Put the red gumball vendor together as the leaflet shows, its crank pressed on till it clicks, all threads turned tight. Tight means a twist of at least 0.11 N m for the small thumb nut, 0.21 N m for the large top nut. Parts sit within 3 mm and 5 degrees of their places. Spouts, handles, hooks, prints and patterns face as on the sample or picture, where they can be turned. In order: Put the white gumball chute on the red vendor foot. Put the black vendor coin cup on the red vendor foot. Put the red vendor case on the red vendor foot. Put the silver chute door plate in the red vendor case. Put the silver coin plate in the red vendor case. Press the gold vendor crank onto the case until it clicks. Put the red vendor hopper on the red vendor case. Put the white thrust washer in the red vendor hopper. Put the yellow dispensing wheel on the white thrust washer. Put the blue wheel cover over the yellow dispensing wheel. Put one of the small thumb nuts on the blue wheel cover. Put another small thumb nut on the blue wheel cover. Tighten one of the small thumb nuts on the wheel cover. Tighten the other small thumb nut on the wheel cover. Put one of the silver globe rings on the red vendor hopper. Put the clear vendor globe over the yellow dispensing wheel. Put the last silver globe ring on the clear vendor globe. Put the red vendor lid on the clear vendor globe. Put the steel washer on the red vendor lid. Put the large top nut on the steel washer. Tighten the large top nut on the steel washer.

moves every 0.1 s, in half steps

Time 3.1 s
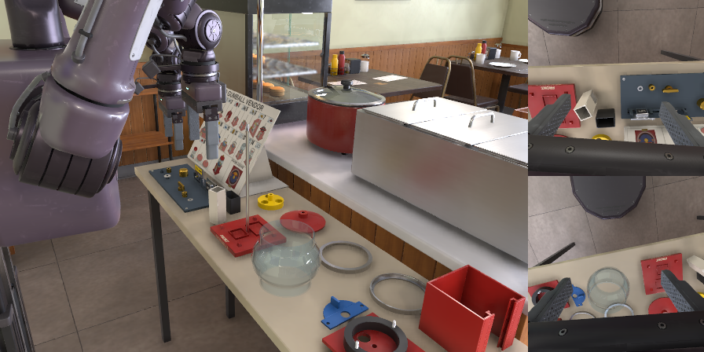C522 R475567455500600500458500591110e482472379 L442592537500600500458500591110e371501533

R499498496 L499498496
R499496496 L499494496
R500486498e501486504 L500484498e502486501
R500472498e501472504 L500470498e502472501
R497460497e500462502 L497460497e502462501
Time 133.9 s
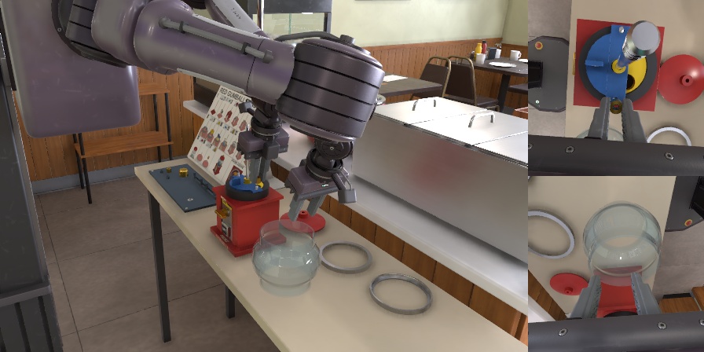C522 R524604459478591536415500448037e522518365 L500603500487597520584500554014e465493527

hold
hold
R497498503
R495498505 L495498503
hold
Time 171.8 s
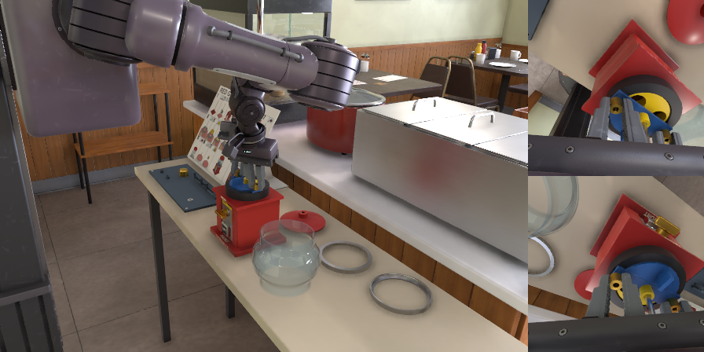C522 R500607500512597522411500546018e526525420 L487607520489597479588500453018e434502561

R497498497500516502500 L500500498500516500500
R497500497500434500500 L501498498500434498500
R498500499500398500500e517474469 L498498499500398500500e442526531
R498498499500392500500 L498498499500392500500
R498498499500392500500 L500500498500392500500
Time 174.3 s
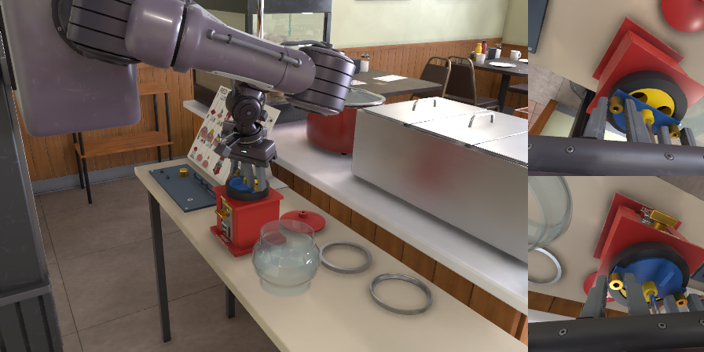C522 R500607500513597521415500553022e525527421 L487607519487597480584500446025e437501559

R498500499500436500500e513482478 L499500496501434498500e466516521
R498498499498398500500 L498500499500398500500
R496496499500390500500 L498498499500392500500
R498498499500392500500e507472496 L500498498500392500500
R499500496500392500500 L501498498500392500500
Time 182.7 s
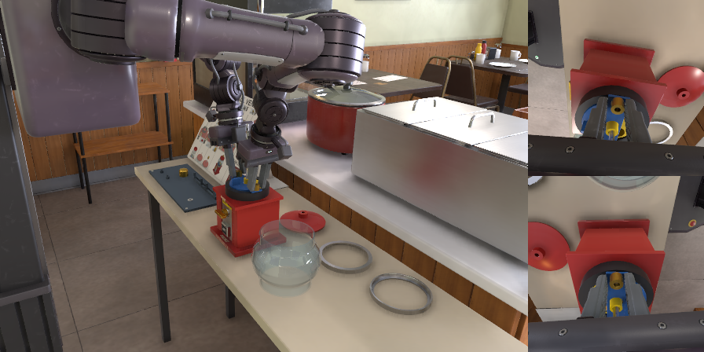C522 R499607500485597520421500439021e528515419 L487607520515597481579500561021e418510568

L500498498
hold
L499500496500500500500
hold
R500500498500524500500 L497500497500524500500
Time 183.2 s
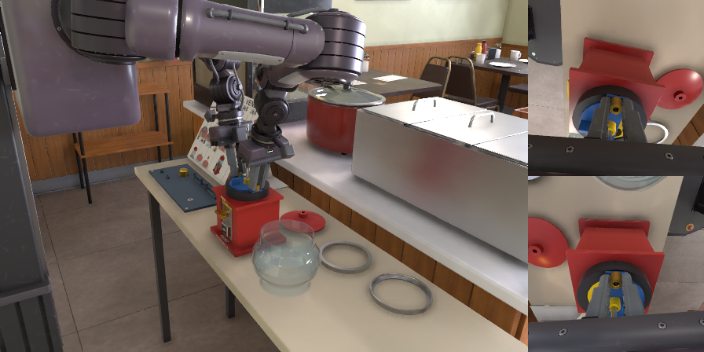C522 R499607500485597520421500439014e528515419 L487607520515597481580500560014e418510568

R500500498500564500500e500514492 L497500497500564500500e529484493
R501500498500592500500 L497500495500592500500
R501500498500600500500 L497500495502600500500
R501500498500600500500 L497500495502600500500
R500500498500600500500e488524526 L495500497502600500500e568472468
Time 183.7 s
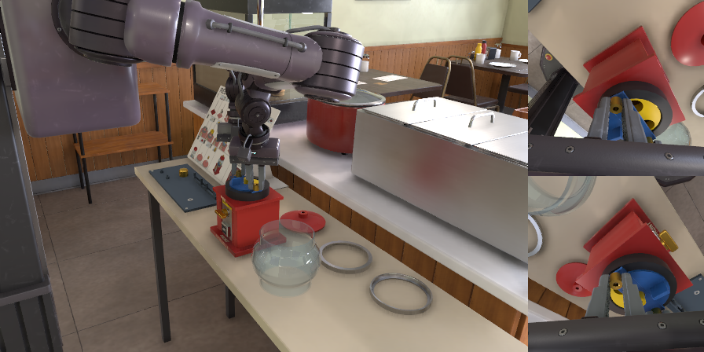C522 R500607500505597524402501520015e527521418 L487607520495597476598500480014e429505564

R500498498500576502500 L495500497500578500500
R500498498500538502500 L496500499500538500500
R498498499500512500500
hold
hold
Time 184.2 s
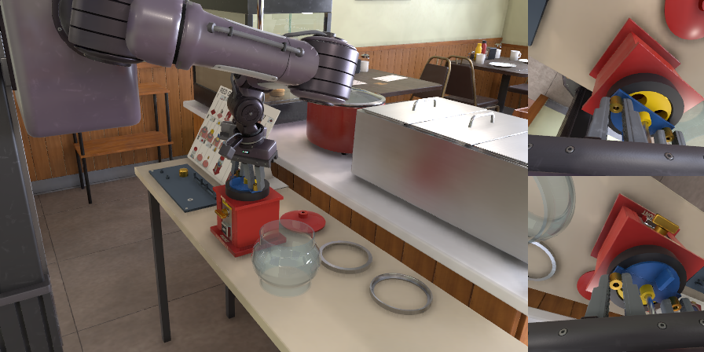C522 R500607500511597522410500544015e526523421 L487607519489597478590500455015e435502561

R500498498500524500500 L498498499500524500500
R500498498500544500500 L498498499502544500500
R500498498500534500500 L498498499502532500500
hold
L498498499500502500500
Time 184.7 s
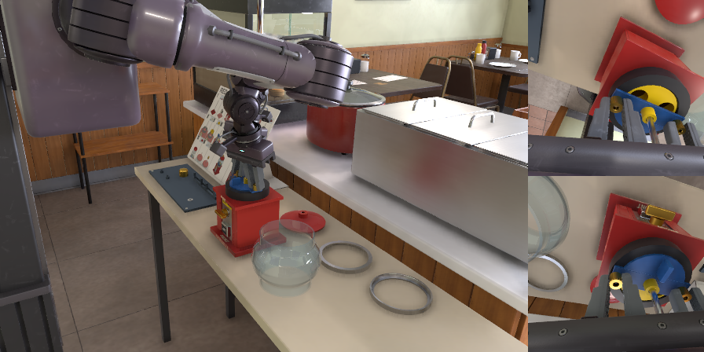C522 R500607500515597519422500562015e524525424 L487607520485597481578500437014e439500558

hold
hold
R497498497500500500510 L498498499500500500510
R497498497500500500506 L498498499500500500507
hold
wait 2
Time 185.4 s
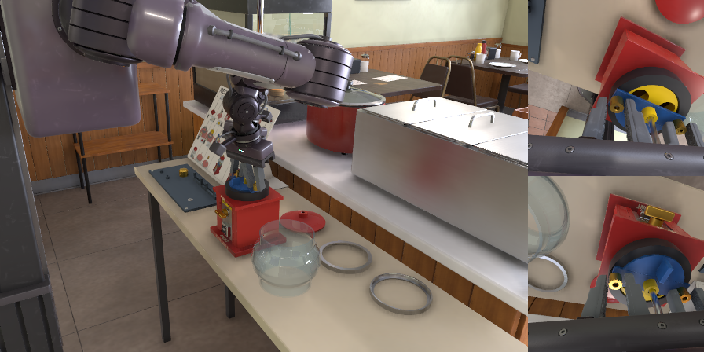C522 R500607500515597519422500562021e524525424 L487607520485597481578500437021e439500558

hold
R500500498500492500500 L500500498500492500500
R500500500500454500500e512486481 L500500498500454500500
R498500499500414500500 L500498498500412500500
R498498499500396500500 L500498498500396500500e442528531
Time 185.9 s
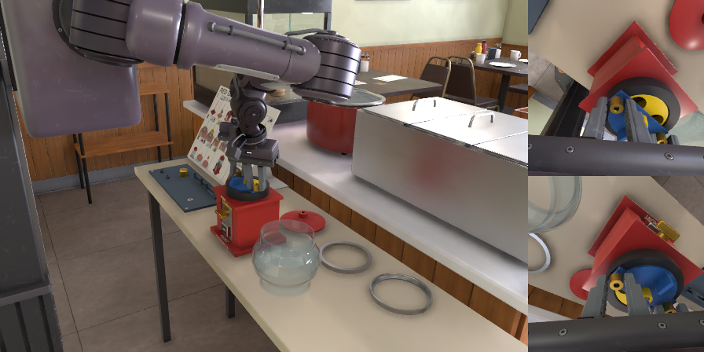C522 R500608500505597523403500523021e526522420 L487607520494597477597500477021e433503562

R496498499500392500500 L499498496500394500500
R498498499502392500500e508472492 L499498496500392500500
R499498496502392500500 L500500498500392500500e451524517
R500498498500390500500 L500500500500392500500
R500498498500390500500 L501498498500392500500
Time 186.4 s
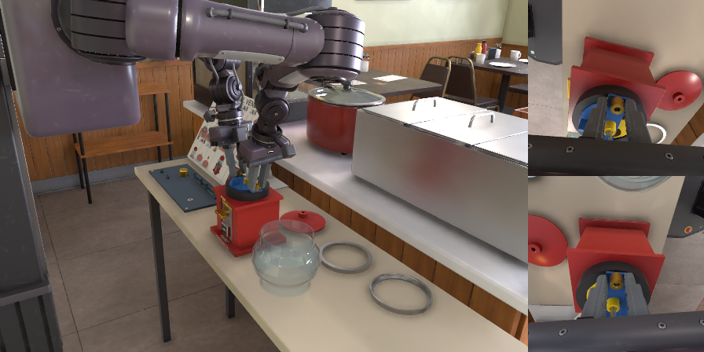C522 R499608500482597517431500428021e528514420 L487608520517597484570500572021e418510568

R499498496500392500500e487464553 L500498498500392500500e494518500
R499498496500394498500 L498498499500392500500
R497498497501392498500 L500500498500392500500
R499498496502400500479 L500500498500400500479e534516489
R501498496500438500500 L500498498500438498500
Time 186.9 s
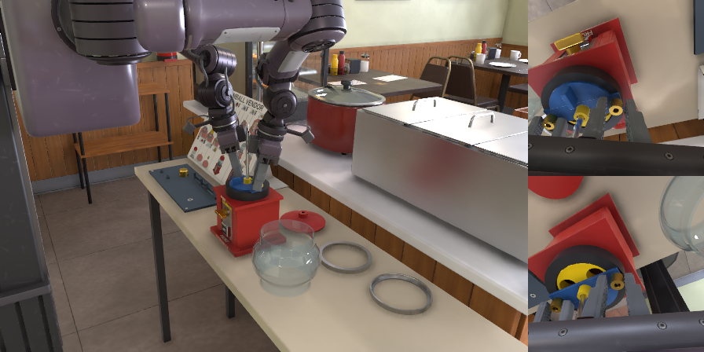C522 R499607500476597496520501402021e522505435 L487608520524597505481500598021e420516566

R499500496500478500500 L499498496500478498500
hold
hold
hold
R498500499500508500500 L499498496500508500500
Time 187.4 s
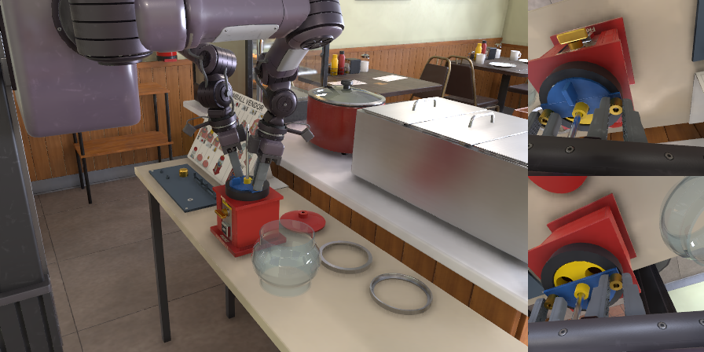C522 R499607500476597494523500403015e521504438 L487608520524597506478500597015e421516566

R498500499500542500500 L499498496500542502500
R498500499502580500500e526528450 L499498494500580502500
R498500499502598500500 L500498494500596500500
R500500500502602501500 L500498494500600500500e491478506
R500498500500602502500 L499498494500602500500
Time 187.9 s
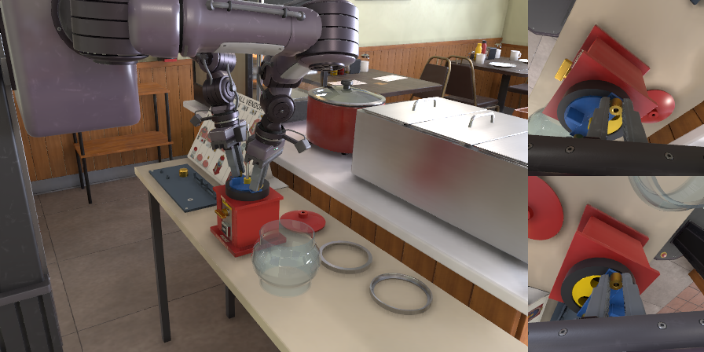C522 R499607500479597513449501414015e527511425 L487608520521597487552500585015e416512568

R500498500500602502500e509528463 L498498492500602500500
R500498500500602500500 L496498493502600500500
R501498498500600500500 L497498497502600500500
R501498498500600500500 L495498495500602500500e549474483
R501500498500602500500 L495498495500600500500
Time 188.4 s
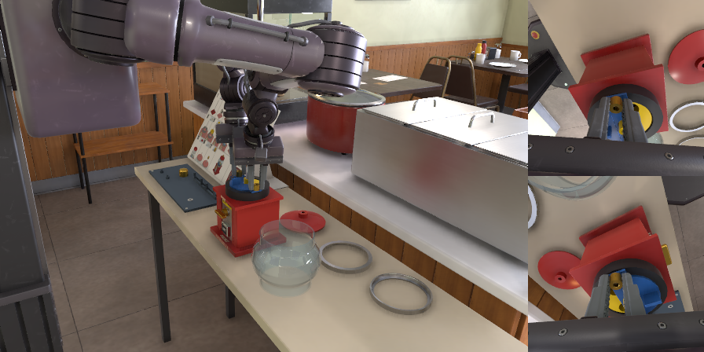C522 R500607500498597524400500492015e528519417 L487607520502597475600500508015e424507566

R500498498500602500500e490524519 L495500497502600500500
R499498496500592502500 L498500499502592500500
R500498498500558502500 L496498499500560500500
hold
hold
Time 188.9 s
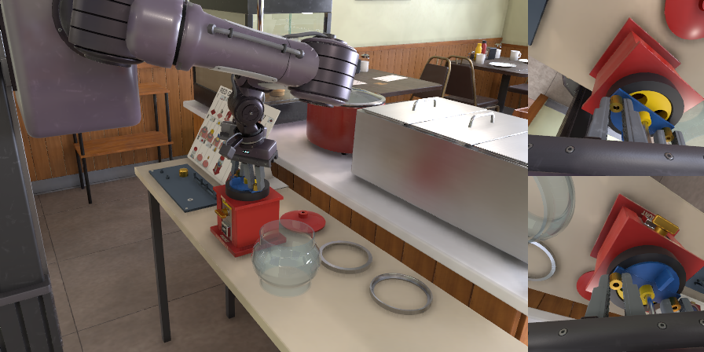C522 R500607500510597522410500544015e526523421 L487607519489597478590500456015e435502561

L498498499502502500500
hold
hold
L498498499500524500500
L498498499500542500500
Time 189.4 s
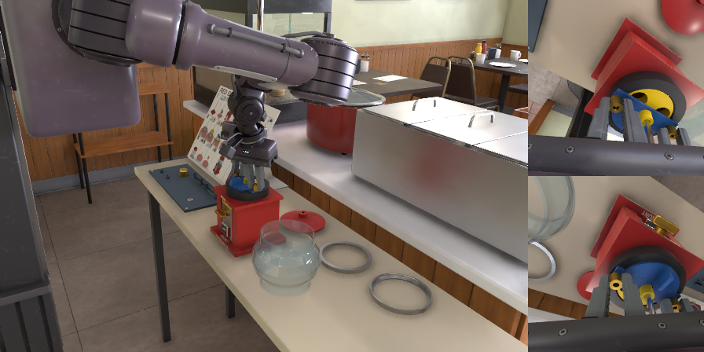C522 R500607500510597522410500544015e526523421 L487607520487597480584500445015e436502560

L498498499500532500500
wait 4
L498498500
hold
hold
L498498500502500500510
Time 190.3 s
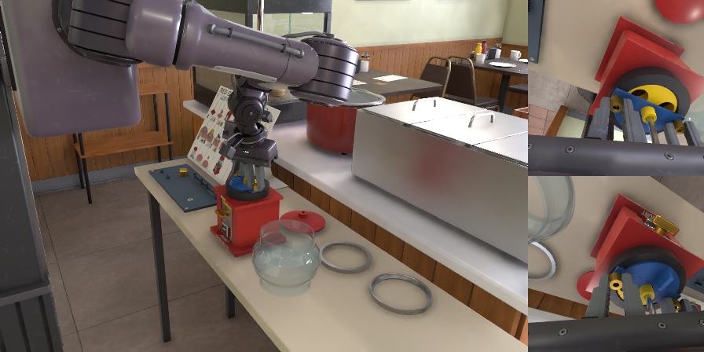C522 R500607500510597522410500544015e526523421 L487607520485597481578500437014e439501558

L498498500502500500507
hold
hold
hold
hold
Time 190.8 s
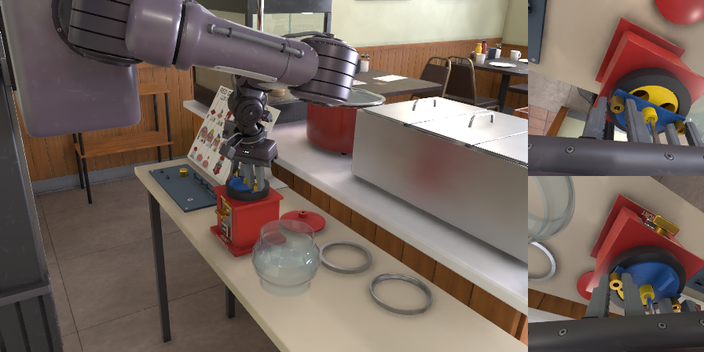C522 R500607500510597522410500544015e526523421 L487607520485597481578500437021e439501558

L500500498500474500500
L500500498500430500500e464516522
L497498497500402500500
L497498497500394498500
L500498498500392498500
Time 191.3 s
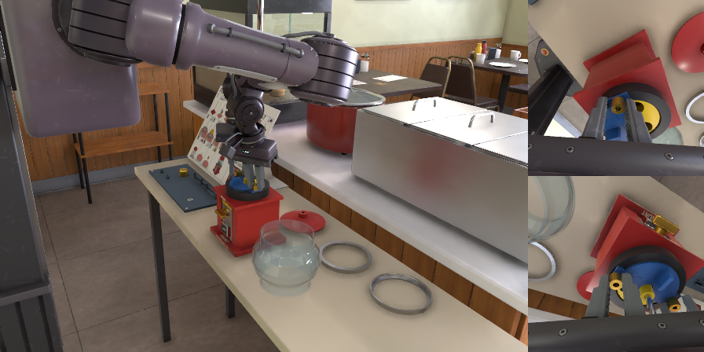C522 R500607500510597522410500544015e526523421 L487608520502597476600499508021e427506565

L501498498498392500500e453526516
L501498498498392500500
L501498498500392500500e473518507
L498500499500392500500
L500498498500392500500
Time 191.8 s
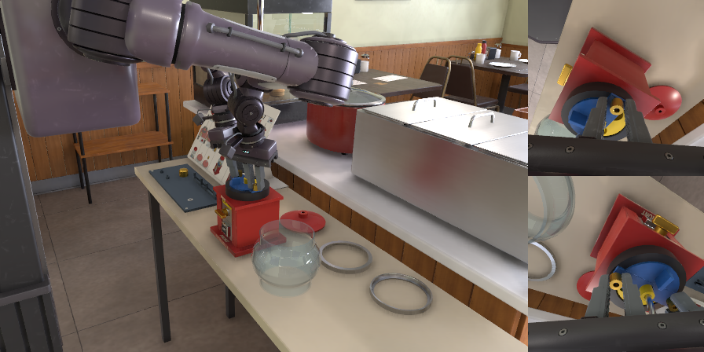C522 R500607500510597522410500544015e526523421 L487607520522597490544500590021e416512568

L500498498500392500500e517518494
L499498496500392500500
L499500496498418500479
L506498499500460498500
hold
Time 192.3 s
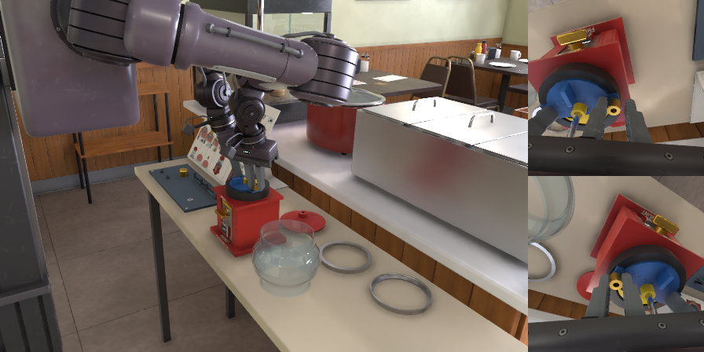C522 R500607500510597522410499544015e526523420 L487607521525597505478501597019e419516567

R496498499500500498500
R497500497 L500500498
hold
L500500498503520503500
L500500498503562503500e493484504
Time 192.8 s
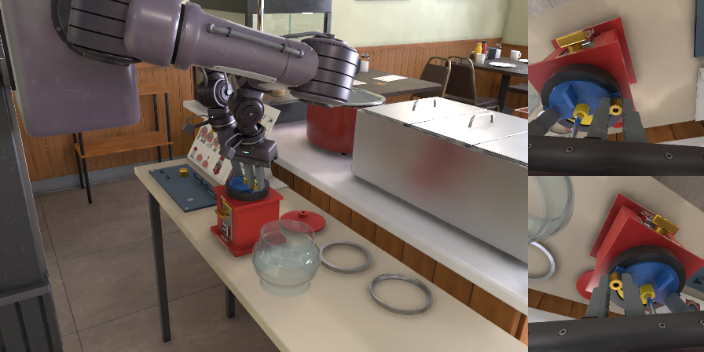C522 R500607500511597523410499544015e526523420 L487607520524597502490500599015e419516567

L499500496502592501500
L497500495502598500500
L497500495502600500500e499484502
L499500494500602500500
L498500492500602500500e524476496
